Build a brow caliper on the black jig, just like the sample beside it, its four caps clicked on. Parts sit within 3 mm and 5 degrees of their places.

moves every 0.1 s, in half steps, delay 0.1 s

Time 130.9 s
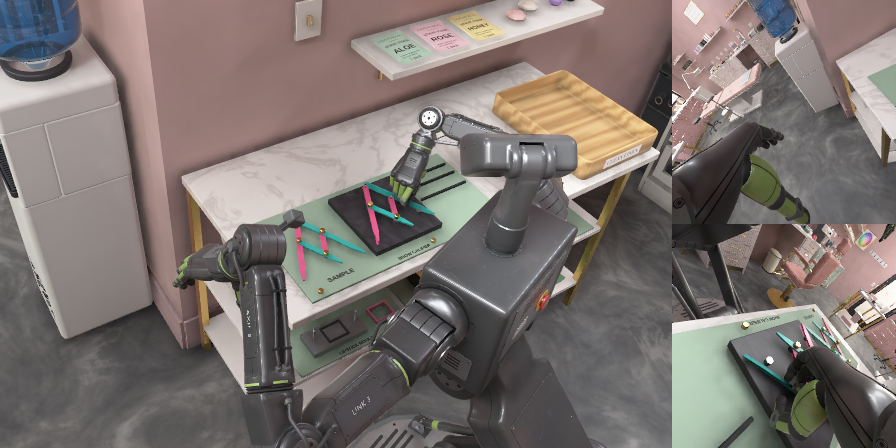C544 R569815605500600500450500414011t517528606i518566608m506543574r490540566l479539560e640764589 L466734448500600500578500438096t515512623i521394624m504394625r487393622l472396602e499728371

hold
hold
R504500504
R506500506
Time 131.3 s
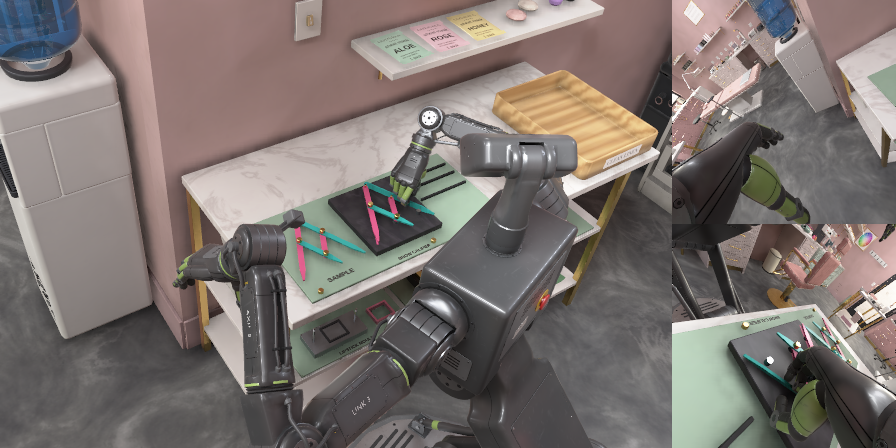C544 R569816605500600500450500414011t517528606i518566608m506543574r490540566l479539560e641764589 L466734448500600500578500438096t515512623i521394624m504394625r487393622l472396602e499728371

R505500508
R504500506
hold
hold
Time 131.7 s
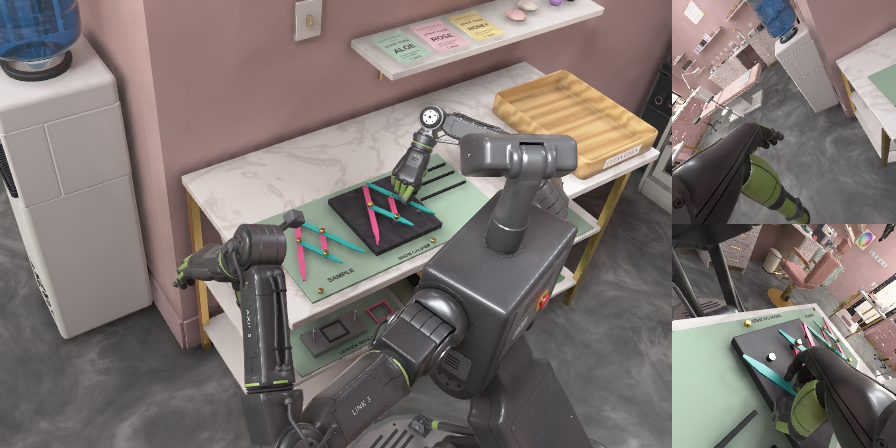C544 R570816607500600500450500414011t517528606i518566608m506543574r490540566l479539560e640764589 L466734448500600500578500438096t515512623i521394624m504394625r487393622l472396602e499728371

hold
R500498496
R501498492
R501500490
R501500490
R501502490
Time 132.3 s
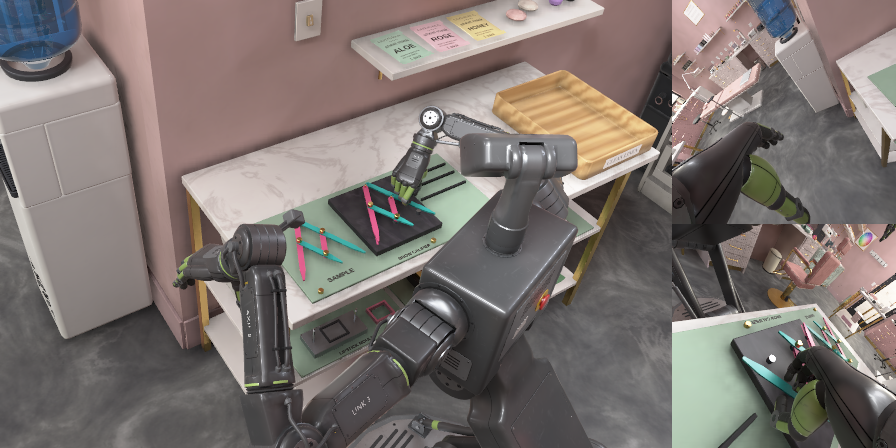C544 R570816605500600500450500414011t517528606i518566608m506543574r490540566l479539560e641764589 L467734448500600500578500438096t515512623i521394624m504394625r487393622l472396602e499728371

R500504494
R500504496
R500504498
R502504502
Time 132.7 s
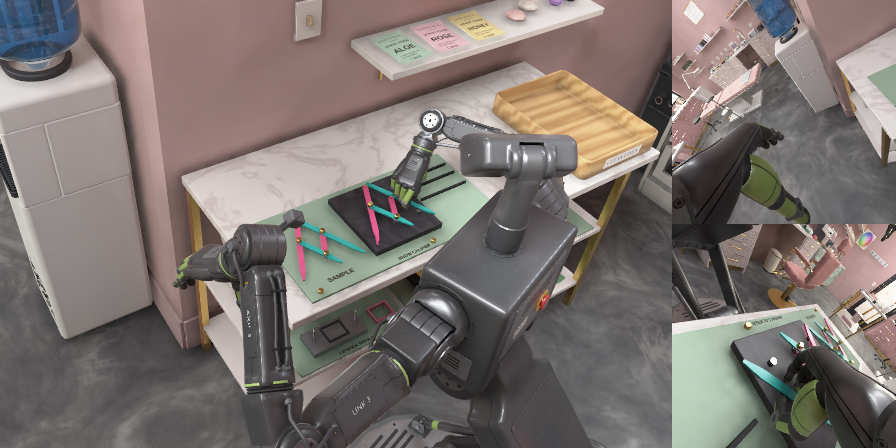C544 R570817604500600500450500414011t517528606i518566608m506543574r490540566l479539560e642764589 L467734448500600500578500438096t515512623i521394624m504394625r487393622l472396602e499728371

R504502506
R505500508
R505498508
R505498508
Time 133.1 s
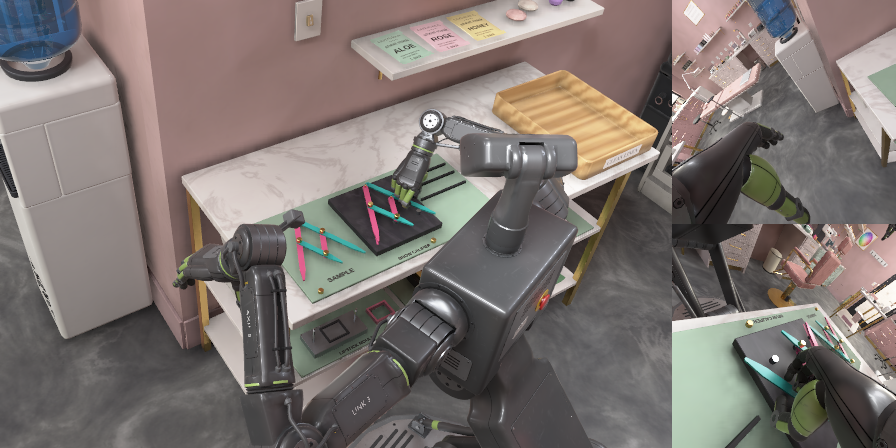C544 R571818605500600500450500414011t517528606i518566608m506543574r490540566l479539560e641764589 L466734448500600500578500438096t515512623i521394624m504394625r487393622l472396602e499728371

R507498509
R507498509
R507498511
R505498510
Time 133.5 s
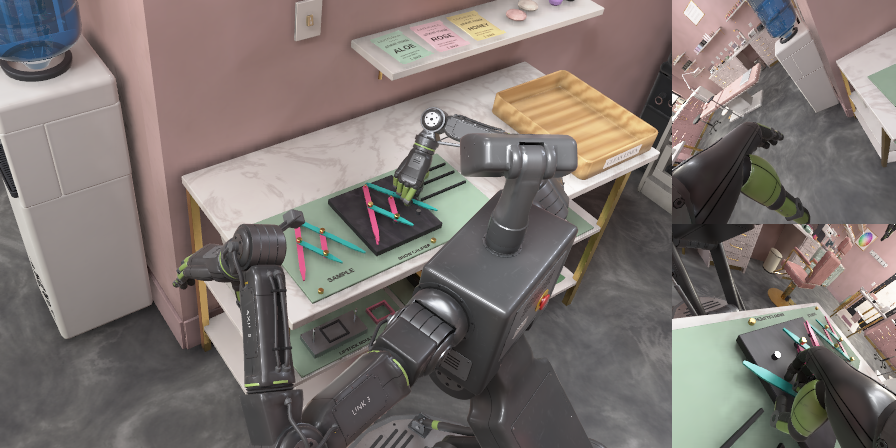C544 R572818607500600500450500414011t517528606i518566608m506543574r490540566l479539560e641764589 L466734448500600500578500438096t515512623i521394624m504394625r487393622l472396602e499728371

R505498508
R506498506
hold
R500498500
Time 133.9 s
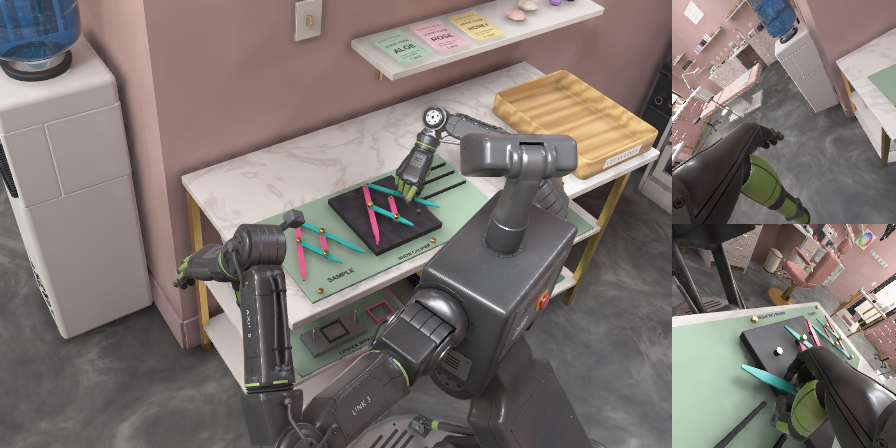C544 R573818609500600500450500414011t517528606i518566608m506543574r490540566l479539560e641764589 L466734448500600500578500438096t515512623i521394624m504394625r487393622l472396602e499728371

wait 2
Rt500501500i500498500
R496498498500496500500t500502499i500498499m500500499l500500499
R492498497500490500500t500501500i500499500l500500499
R490498499500488500500t500501500i500499500
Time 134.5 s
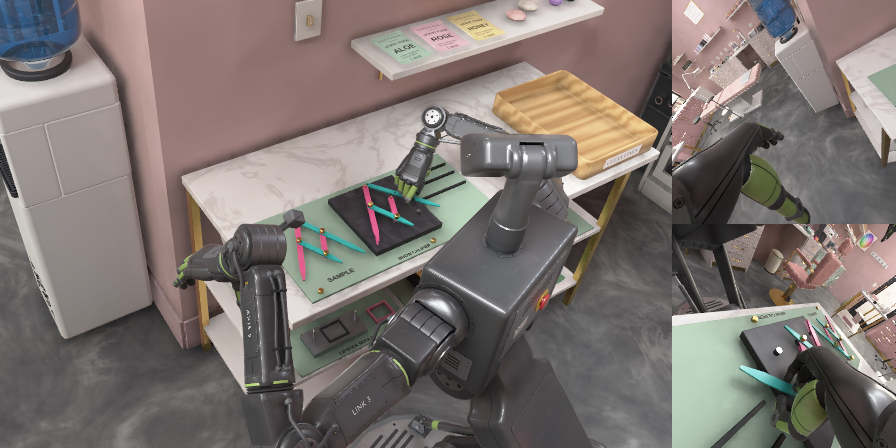C544 R572817609500600500453500412009t517530606i518565607m506543574r490540566l479539559e639765589 L467734448500600500578500438096t515512623i521394624m504394625r487393622l472396602e499728371

R490498501500488500500t500503499i500497499m500500497r500500497l500500498
R490498501500488500500t500500501i500499500m500500501r500500501l500500501
R490498501500488500500t500499500r500500501
R490498501500488500500t500498501i500501501
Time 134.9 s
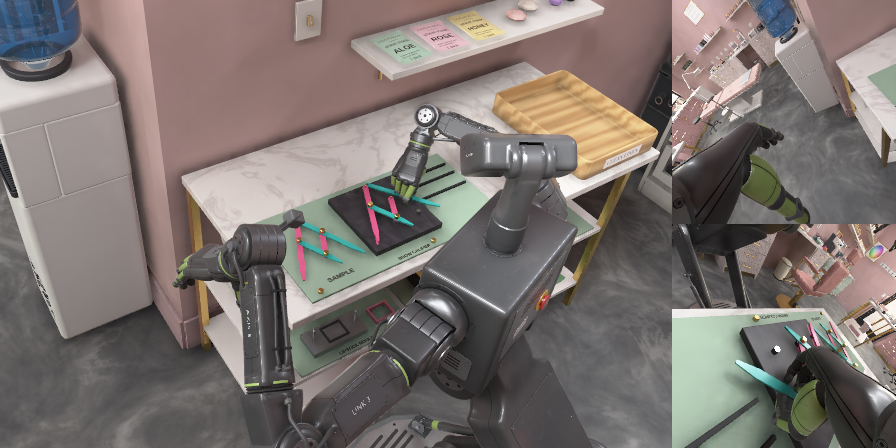C544 R570817609500600500461499408008t517530606i518563607m507543574r490540566l478539559e635766590 L466734448500600500578500438096t515512623i521394624m504394625r487393622l472396602e499728371

R490498501500490500500t500499500
R494500502
R498502500
R500502500
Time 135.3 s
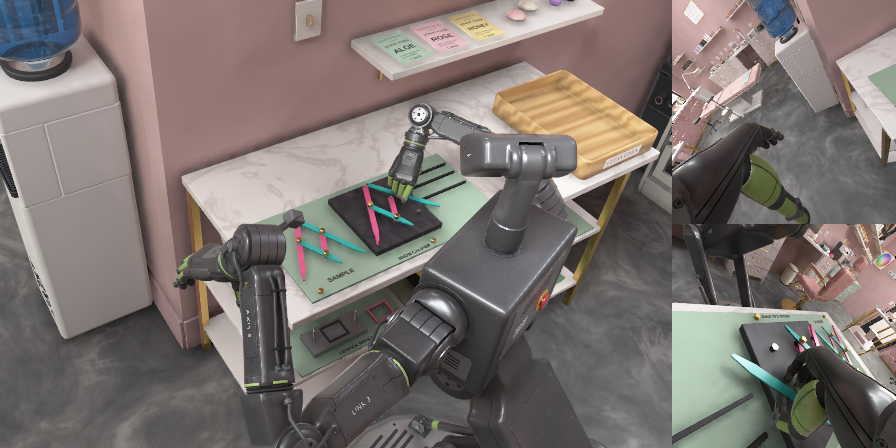C544 R568818610500600500465499406009t517529606i518564608m507543574r490540566l478539560e632767590 L466734448500600500578500438096t515512623i521394624m504394625r487393622l472396602e499728371

R502502500
R502498500
hold
Ri499501500
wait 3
Rt500505500i501495500
hold
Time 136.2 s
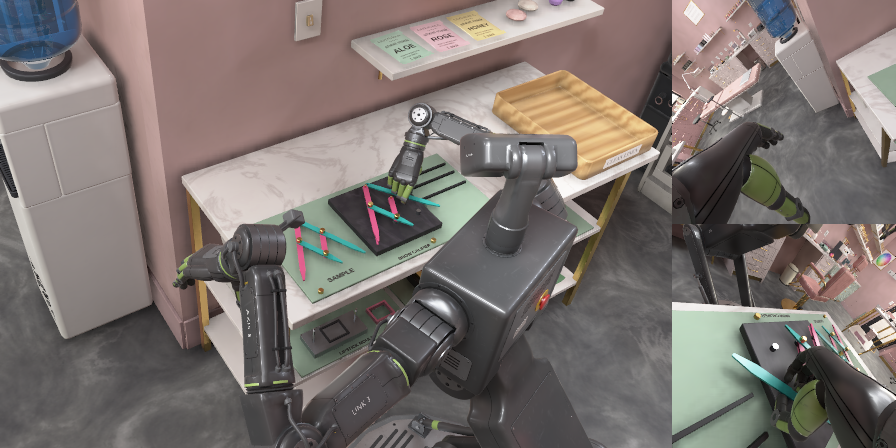C544 R568818610500600500465499406009t517530606i518564608m507543574r490540566l478539560e632767590 L466734448500600500578500438096t515512623i521394624m504394625r487393622l472396602e499728371

hold
Ri500495500
Rt500501500i500495500
Rt500497499i500499499
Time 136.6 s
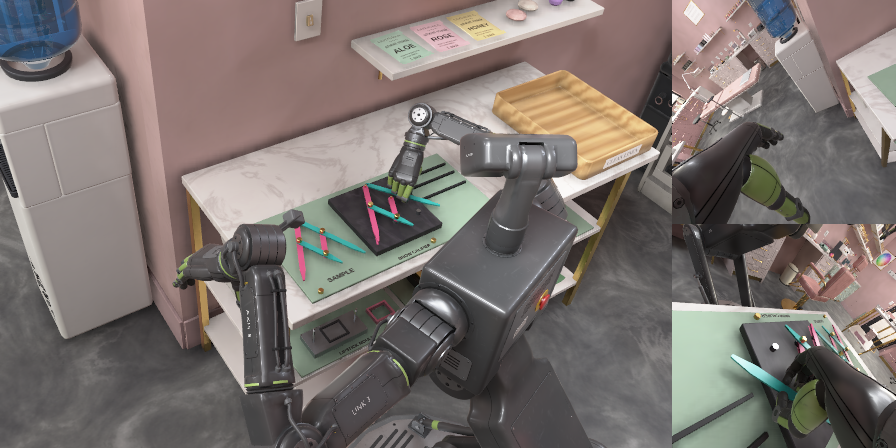C544 R568818610500600500465499406003t517534607i518559608m507543574r490540566l478539560e632767590 L466734448500600500578500438096t515512623i521394624m504394625r487393622l472396602e499728371

R500502500t500501498i500498498m500500498r500500498l501500498
Rm500500497r500500497l501500497
Rt501504499i501496499m500500497
Rm500500497r500500497l501500497
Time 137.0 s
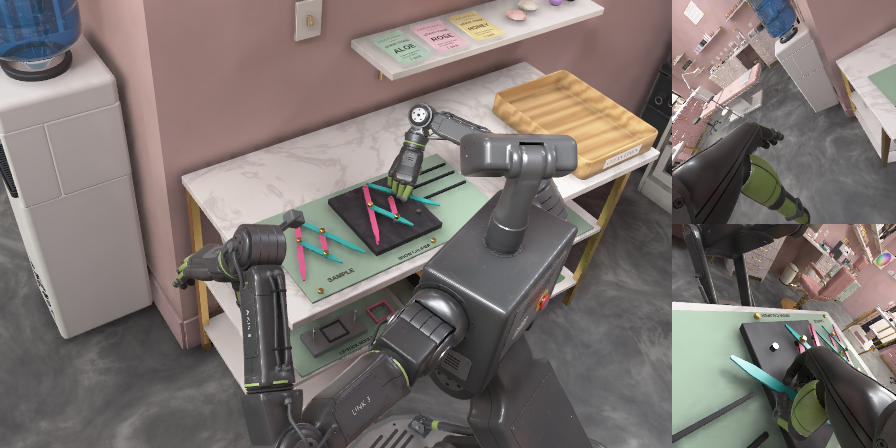C544 R568818610500600500465500406003t517533606i518559607m507543572r490540564l479539557e632767590 L466734448500600500578500438096t515512623i521394624m504394625r487393622l472396602e499728371

Rm500500497r500500497
R502502498t500503499m500500497l500500498
Rm500500497r500500497l500500498
hold
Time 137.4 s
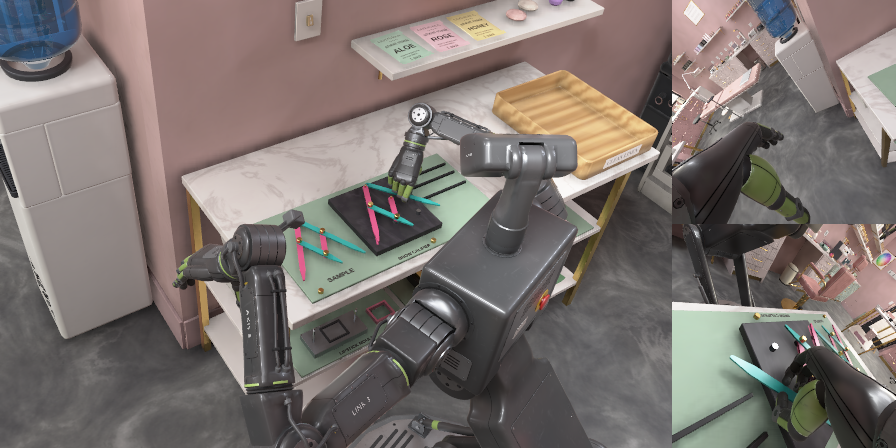C544 R568818610500600500465500406003t518533606i519558608m507544568r490540560l479539554e632767590 L466734448500600500578500438096t515512623i521394624m504394625r487393622l472396602e499728371

Rm500500497r500501498l500501498
hold
R502498500
R502492500m500501499r499501499l500501499
R500484498
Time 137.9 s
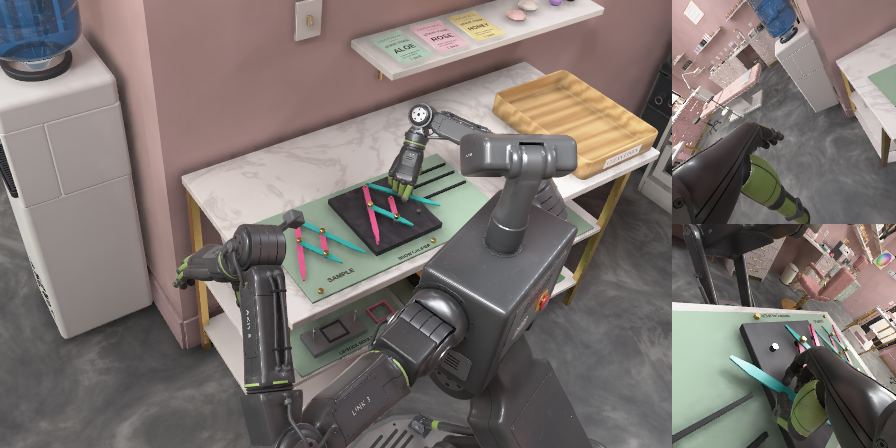C544 R568817610500600500465500406003t518533606i519558608m507544565r490541559l479540553e632767590 L466734448500600500578500438096t515512623i521394624m504394625r487393622l472396602e499728371

R500476498
R500472500r500501499
R500472500
R500472498
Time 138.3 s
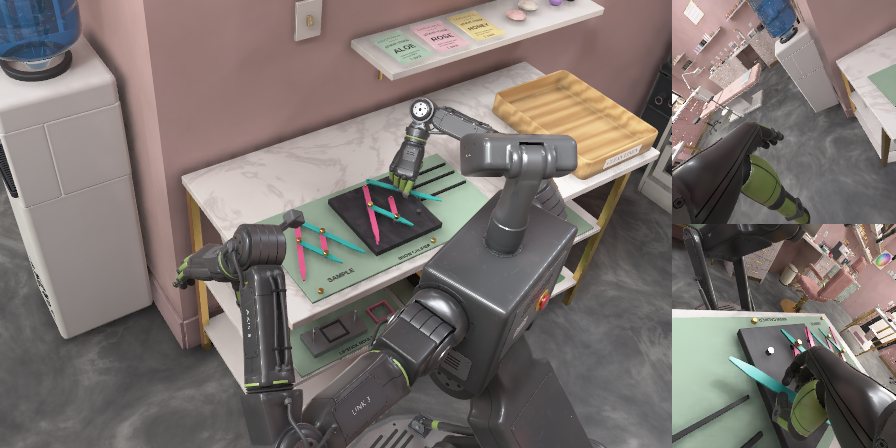C544 R568812610500600500465500406003t518533607i519558608m507544565r490542558l478541552e632765591 L466734448500600500578500438096t515512623i521394624m504394625r487393622l472396602e499728371

R502474498
R502484500
R500494500
hold
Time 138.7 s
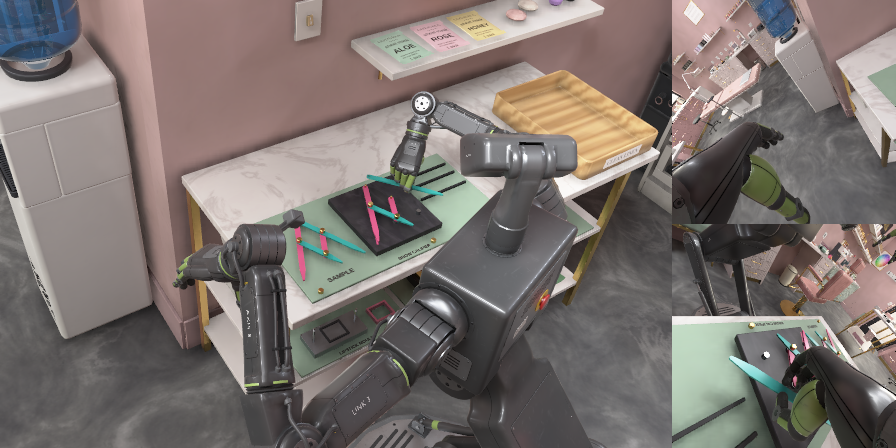C544 R568809610500600500465500406003t518533607i519558608m507544565r490542557l478541552e632764591 L466734448500600500578500438096t515512623i521394624m504394625r487393622l472396602e499728371

hold
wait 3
R498498494500504500500
R497498488502506500500
R495498482502510502500
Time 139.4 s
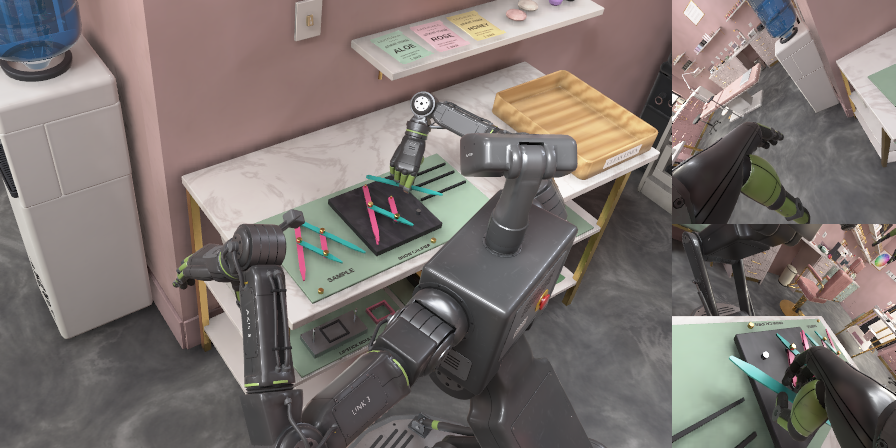C544 R568809609500600500463500407003t518533607i519558608m507544565r490542557l478541552e633764591 L466734448500600500578500438096t515512623i521394624m504394625r487393622l472396602e499728371

R493498478502512502500
R490498475502514502500
R490500473502516502500
R492502475500516502500
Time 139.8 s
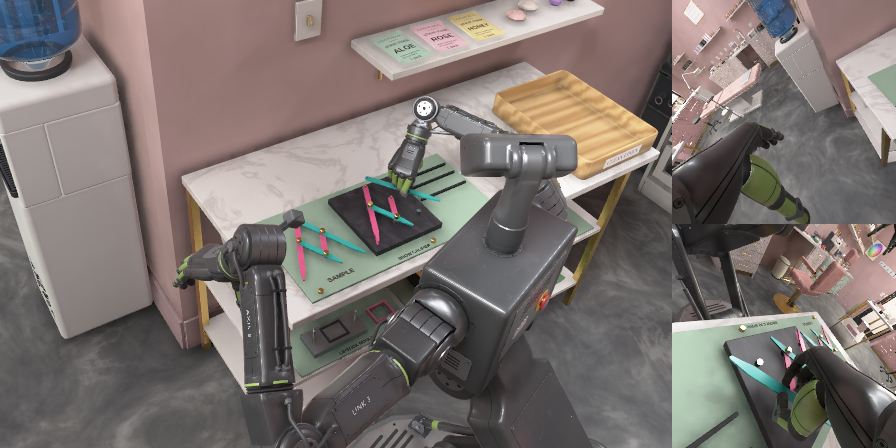C544 R566809605499600502455501411003t518533607i519558608m507544565r490542557l478541552e638764590 L466734448500600500578500438096t515512623i521394624m504394625r487393622l472396602e499728371

R492502475500514502500
R493504482502510502500
R495504486502508502500
R499502492500504502500
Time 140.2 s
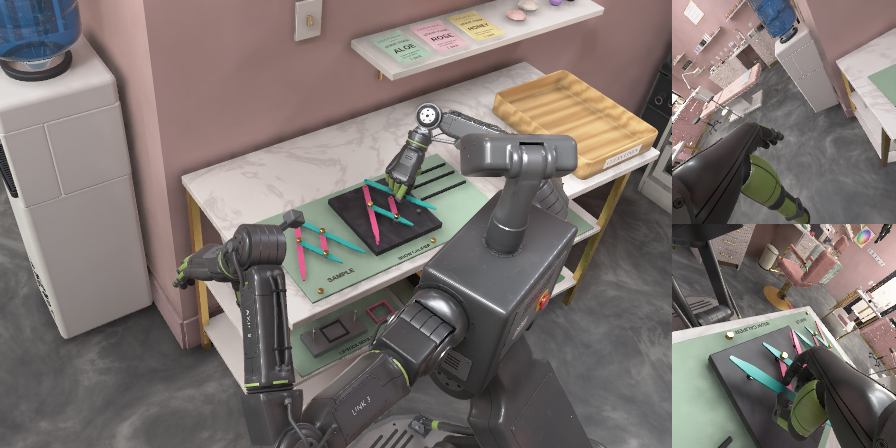C544 R564810600498600502447501415003t518533607i519558608m507544565r490542557l478541552e641764589 L466734448500600500578500438096t515512623i521394624m504394625r487393622l472396602e499728371

R500498498
hold
hold
hold
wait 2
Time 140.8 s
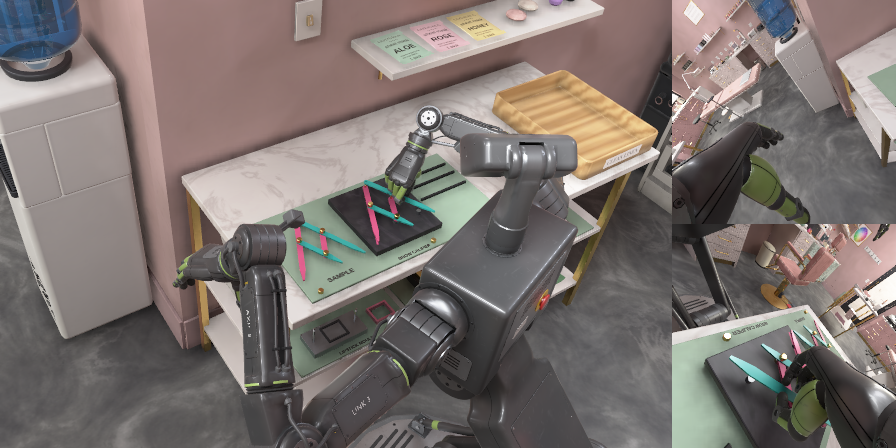C544 R564810599497600502446500416003t518533607i519558608m507544565r490542557l478541552e642764589 L466734448500600500578500438096t515512623i521394624m504394625r487393622l472396602e499728371

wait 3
R500502500
R500506500
R502510500502498500500
R502510500
R500508498
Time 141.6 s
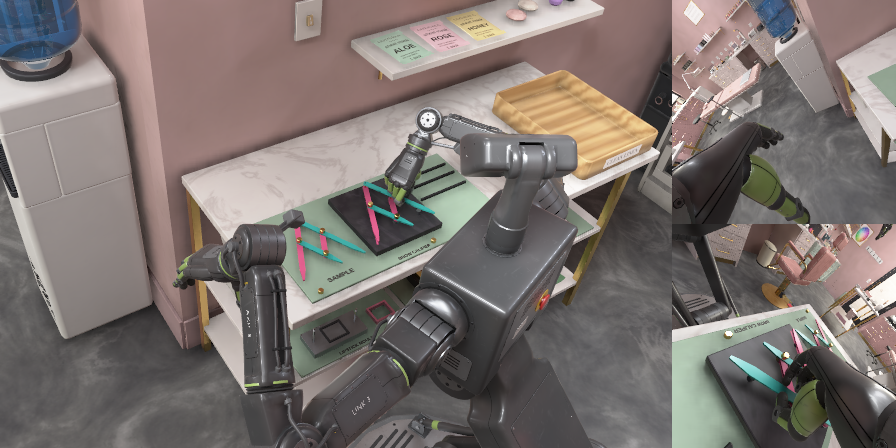C544 R564812600497600503446501416003t518533607i519558608m507544565r490542557l478541552e642764588 L466734448500600500578500438096t515512623i521394624m504394625r487393622l472396602e499728371

R500506498
R500506500
R500504500
R500502500
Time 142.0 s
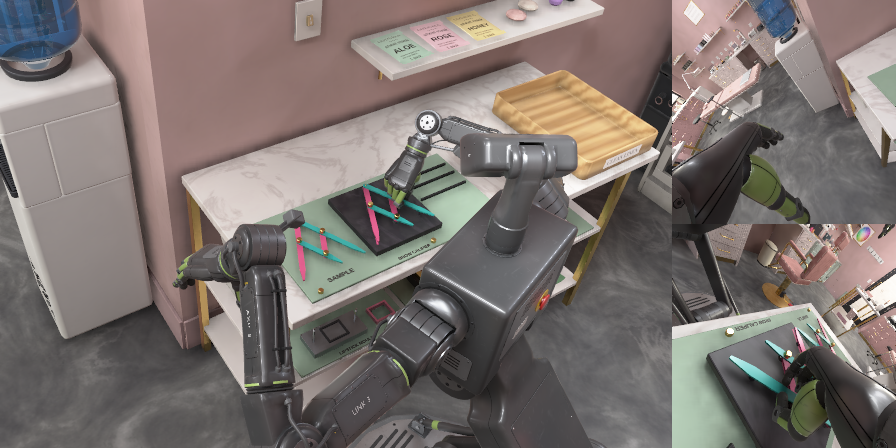C544 R564814600497600503446501416003t518533607i519558608m507544565r490542557l478541552e641765588 L466734448500600500578500438096t515512623i521394624m504394625r487393622l472396602e499728371

R500502500
hold
R502500498
hold
